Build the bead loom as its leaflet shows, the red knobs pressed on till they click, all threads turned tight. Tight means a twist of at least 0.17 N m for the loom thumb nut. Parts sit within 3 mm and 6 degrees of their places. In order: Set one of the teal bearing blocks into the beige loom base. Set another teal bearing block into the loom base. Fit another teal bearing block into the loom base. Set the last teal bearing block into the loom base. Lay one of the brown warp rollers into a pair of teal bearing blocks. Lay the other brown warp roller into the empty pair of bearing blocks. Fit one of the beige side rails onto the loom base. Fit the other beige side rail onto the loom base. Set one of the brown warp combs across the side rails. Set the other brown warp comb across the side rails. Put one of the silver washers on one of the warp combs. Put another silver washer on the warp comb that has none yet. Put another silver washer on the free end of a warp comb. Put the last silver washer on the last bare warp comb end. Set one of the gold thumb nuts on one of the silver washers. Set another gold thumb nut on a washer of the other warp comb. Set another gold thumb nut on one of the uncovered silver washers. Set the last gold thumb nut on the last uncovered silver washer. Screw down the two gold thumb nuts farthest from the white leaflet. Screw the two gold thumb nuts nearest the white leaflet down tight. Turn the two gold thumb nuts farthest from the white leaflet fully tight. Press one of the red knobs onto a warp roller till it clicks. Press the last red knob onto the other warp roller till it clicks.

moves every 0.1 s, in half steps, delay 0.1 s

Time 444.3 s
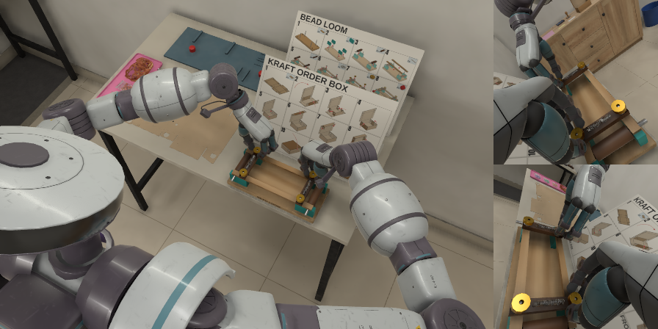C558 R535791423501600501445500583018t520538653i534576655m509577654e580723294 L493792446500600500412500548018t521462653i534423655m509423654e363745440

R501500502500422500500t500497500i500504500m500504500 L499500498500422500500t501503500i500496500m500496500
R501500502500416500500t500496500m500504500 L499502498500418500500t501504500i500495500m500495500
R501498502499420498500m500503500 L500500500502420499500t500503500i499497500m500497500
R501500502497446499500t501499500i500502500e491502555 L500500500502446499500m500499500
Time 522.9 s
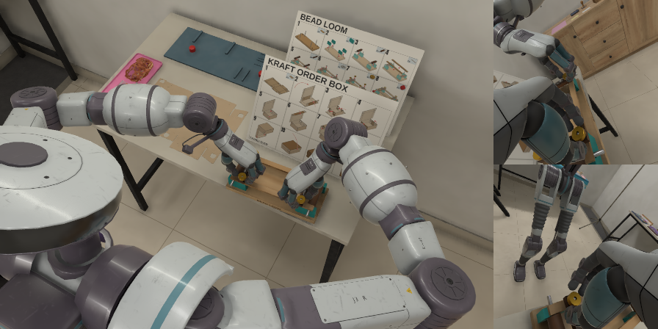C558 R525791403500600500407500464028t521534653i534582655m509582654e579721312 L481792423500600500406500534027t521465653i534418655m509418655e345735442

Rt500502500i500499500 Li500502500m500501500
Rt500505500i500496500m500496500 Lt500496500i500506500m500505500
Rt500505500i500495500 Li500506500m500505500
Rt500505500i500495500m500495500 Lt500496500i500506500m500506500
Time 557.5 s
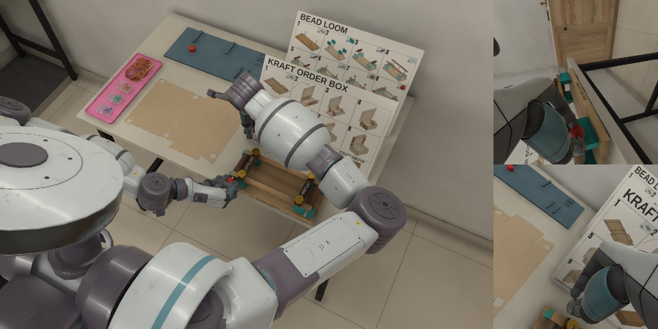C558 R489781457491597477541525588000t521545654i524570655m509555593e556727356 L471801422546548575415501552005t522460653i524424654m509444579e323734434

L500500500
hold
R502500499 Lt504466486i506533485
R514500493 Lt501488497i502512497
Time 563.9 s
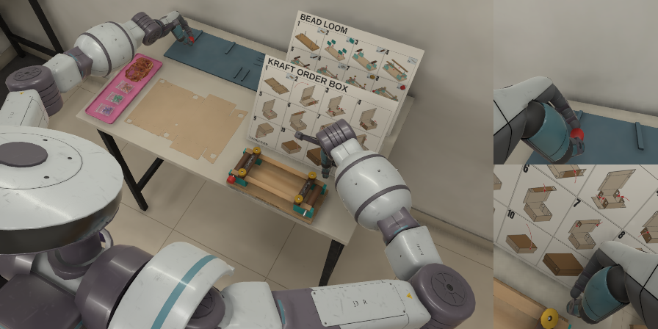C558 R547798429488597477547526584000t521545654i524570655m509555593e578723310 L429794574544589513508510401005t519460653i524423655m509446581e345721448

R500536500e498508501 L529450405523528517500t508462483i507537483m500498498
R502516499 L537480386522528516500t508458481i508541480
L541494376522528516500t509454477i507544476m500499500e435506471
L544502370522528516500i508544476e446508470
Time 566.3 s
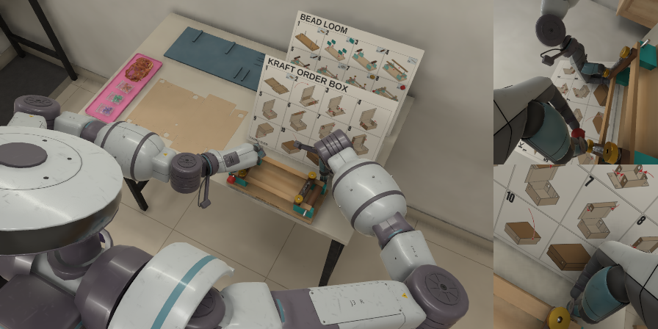C558 R547806429488597477547525584000t521545654i524570655m509555593e577726310 L491783432527570566409540495007t524461653i523423655m509444578e346740439

R500500500 L574504388523526517500e616518504
L575504390523526517500e621516502
L577502394523526517500t502475491i504524491e625510497
L575508397521526518500e623506494
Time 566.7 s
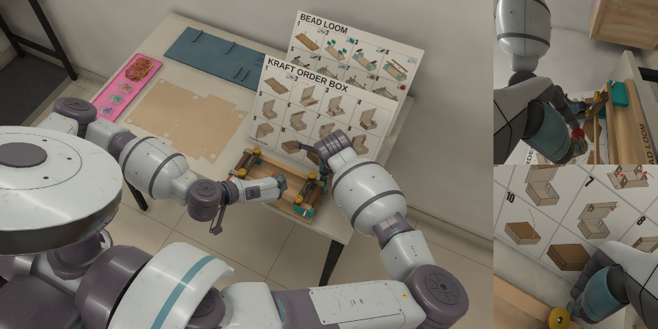C558 R547806429489597478547525584000t521545654i524570655m509555593e577726311 L507783410531562572406528517007t524461653i523423655m509444578e369745440

L570514406520526517500t501475491e614500489
L554538426520524517500t502470489i505528489e587498488
L536558452519522515500t503466486i506533486e558498490
L515574476516520514500t504462483i507537483e526502493
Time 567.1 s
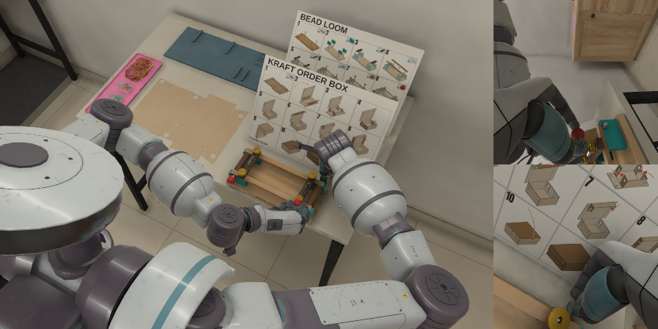C558 R547806429488597478547525584000t521545654i524570655m509555593e577726311 L521786391537554575408512537007t524461653i523423655m509444578e393746438

L502578492513518511500t505458481i508541480e505506497
L498560501508512507500t505454478i508545476e496506497
L498536501502506504500e496504497
L500516500
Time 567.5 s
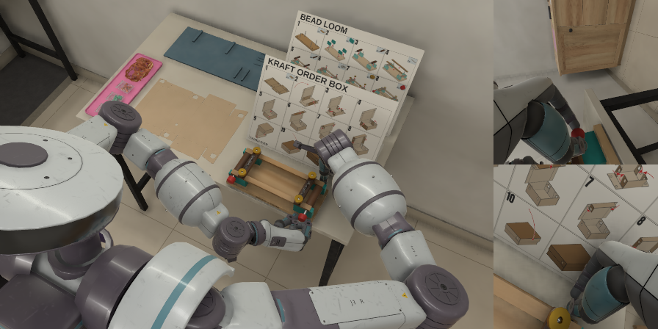C558 R547806429489597478547525584000t521545654i524570655m509555593e577726311 L523799388542550576412501548006t523460653i524423655m509444578e396747436

Lt505460482i507540481
Lt505466486i506534485m500499498
L500500500500500500500t504472490i504528489m500499497
Lt503478493i503522492m500500498
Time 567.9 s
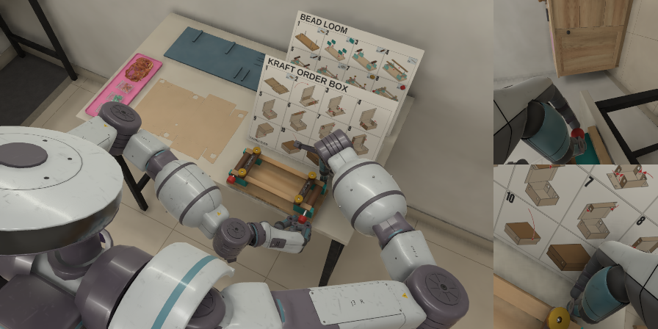C558 R547806429489597478547525584000t521545654i524570655m509555593e577726310 L523802388543550575413500549007t522460653i524423655m509444578e396747436

L499498498502498499500m500501501
L499496498504496498500
L500496496506494494500
L499496498508492494500
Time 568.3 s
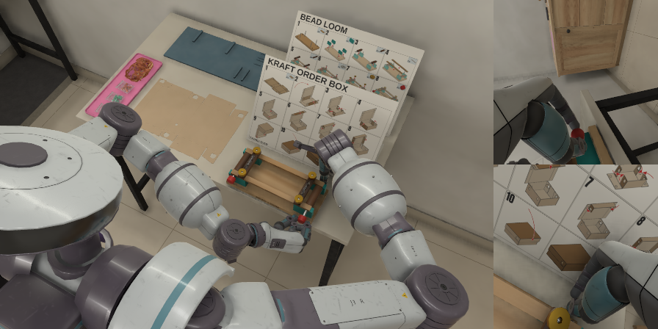C558 R547806429489597478547525584000t521545654i524570655m509555593e577726310 L523802388542549577412500548007t523461653i523423655m509444577e396748435

L498498496507492496500t503475491i504524491m500500501
L499496498505494497500t503477492i504522492
hold
L500500500502498499500
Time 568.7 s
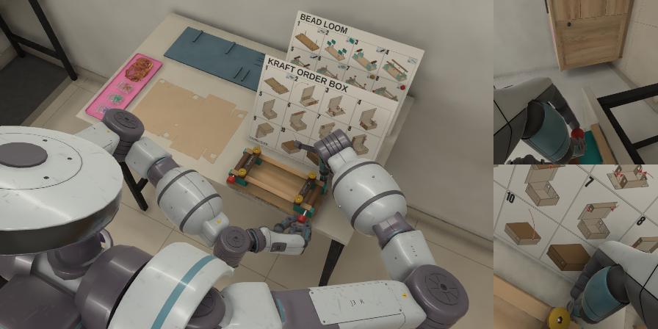C558 R547806429489597478547525584000t521545654i524570655m509555593e577726310 L523801387540544580410501544007t523461653i523423655m509444578e397751433

hold
hold
hold
R498500496 L501500502498502501500
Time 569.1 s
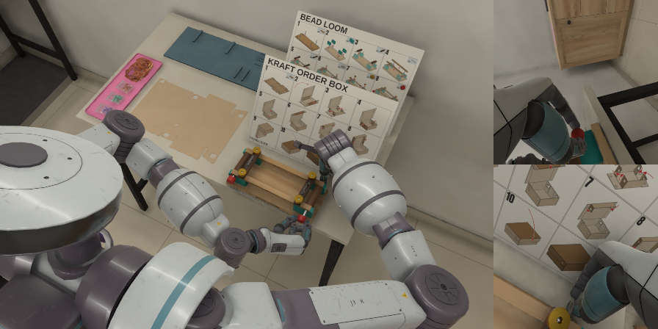C558 R547806429489597478547525584000t521545654i524570655m509555593e577726311 L523801387539543581410501543007t523461653i524423655m509444578e397752432

R496500493501502502500 L502500504496506502500
hold
L501500506
L503500505
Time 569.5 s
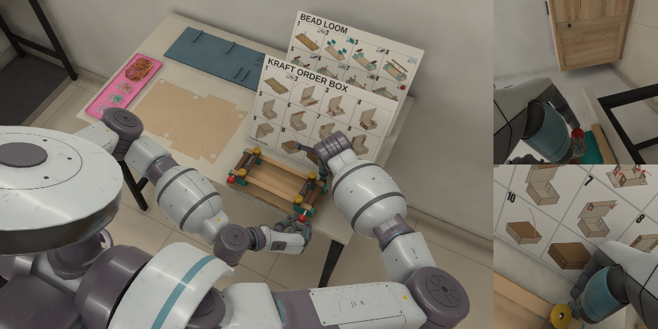C558 R546806428488597478548525584000t521545654i524570655m509555593e577726309 L523801387541545580411501545007t523461653i524423655m509444578e397750434

L504498507
L504500507
L505500509e503490505
L506500511
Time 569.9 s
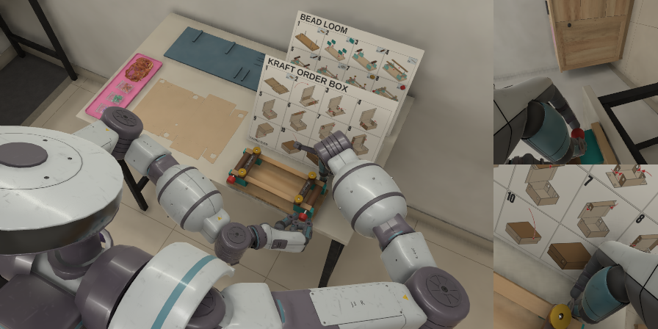C558 R546806428488597478548525584000t521545654i524570655m509555593e577726309 L524801389541545580411501545007t523461653i524423655m509444578e396750434

L505498509
L503502505
hold
Lt503475491i504524491
Lt503470489i504528489
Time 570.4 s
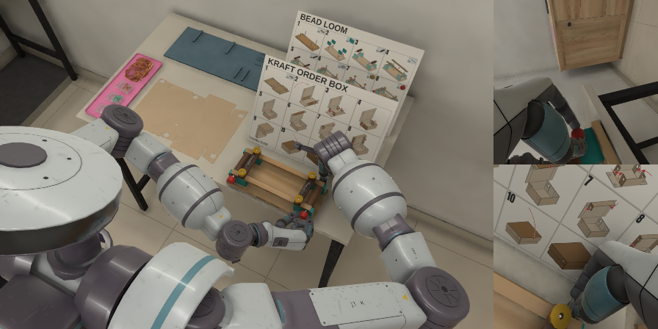C558 R546806428488597478548525584000t521545654i524570655m509555593e577726309 L525801390541545580411501545007t523461653i524423655m509444578e397749435

Lt504466487i505533486
Lt504462484i507537483
Lt504466486i506532486
Lt503472490i504526490m500500499
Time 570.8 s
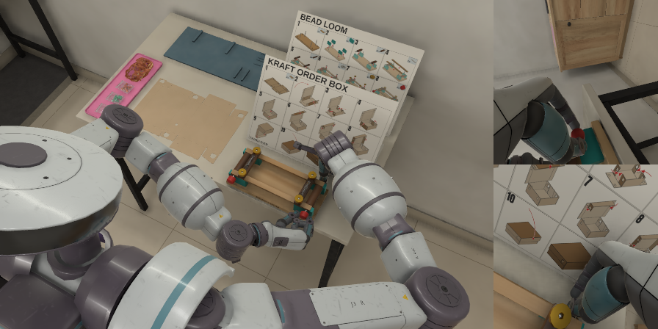C558 R546806428488597478548525584000t521546654i524570655m509555593e577726310 L525801390541545580411501545007t523461653i524423655m509444578e397749435

R498500496 L502500504t503478493i503521493
R496500493t500500499 L503500505
R495502491 L505500509t503477492i504522492m500500501
R495502491t500496500 L506500511t503472490i504527489
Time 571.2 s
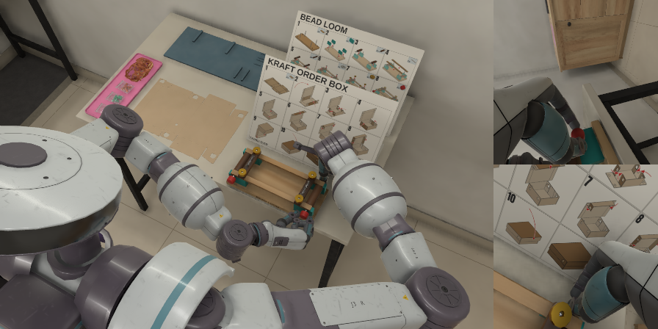C558 R546806428488597478548525584000t522549653i524570655m509555593e577726309 L525801391541545579411501545007t523461653i524423655m509444577e397748435

R494502489t499493502 L505500513t503467487i505532486
R492502489t499491502 L507500517t504462484i507536484
R491504487t499489503 L508500519t504458481i507539481
R490506485t499487504 L509502520t505454478i507544477
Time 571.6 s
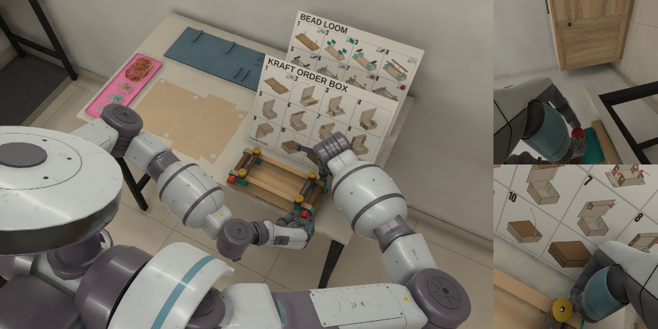C558 R546805427487597478548525584000t522554651i524571655m509555593e577726308 L526801391541545579411501546007t523461653i526423655m509444578e397748435

R490508485t499484504 L509500520
Rt498481505 L509500520
Rt498479505
Rt498477505
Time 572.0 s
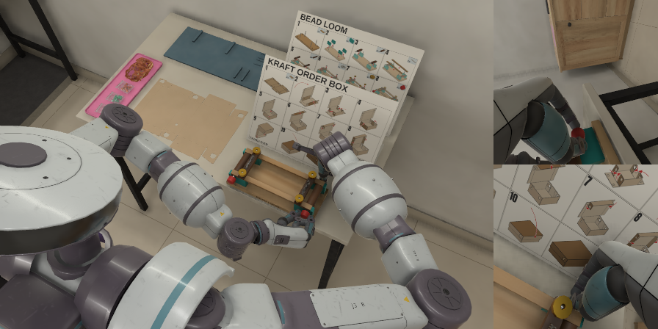C558 R545805426487597478548526584000t522555651i524572655m509555593e577726308 L526801391541546579411501546006t523460653i524423654m509444578e397748435

Rt498475505
R493508490t498474505 L507500517
R494508494t498472505 L505500513
R496508497t499472504 L501502511
R497510499t499473503 L499502507
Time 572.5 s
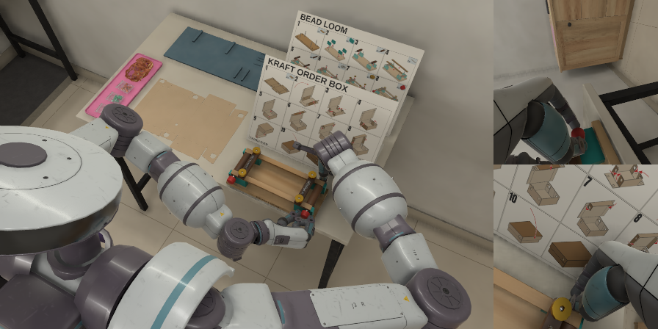C558 R545805427487597477548526584000t521551652i524571655m509555593e577726309 L526801391541546579411501546006t523460653i524423654m509444578e397748435

R496508497t500476503 L501502506
R496508493
L502500508
Rt500484502
